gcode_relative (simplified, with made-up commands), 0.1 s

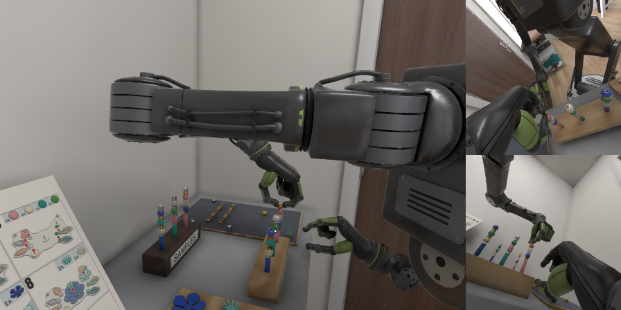R 315 137 60, 41 87 -26, 27 16 95, 15, tips 15 26 125, 15 68 125, 7 43 74, -10 40 66, -22 39 60. L 329 213 137, -1 0 -100, 35 94 0, 1, tips 18 -34 106, 19 -56 108, 6 -44 64, -10 -42 57, -22 -41 52. Base. Camera -271 478 404, 95 -23 -21, -22 -97 3

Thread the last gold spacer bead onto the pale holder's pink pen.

T1 G91 G1 X0.0 Y0.0 Z0.0 A0.0 B0.0 C0.0 S14.6
T2 G91 G1 X0.0 Y0.0 Z0.0 A0.0 B0.0 C0.0 S2.9
T2 M100 (thumb) -1.0 2.0 0.0
T2 M100 (index) -0.1 -3.0 0.0
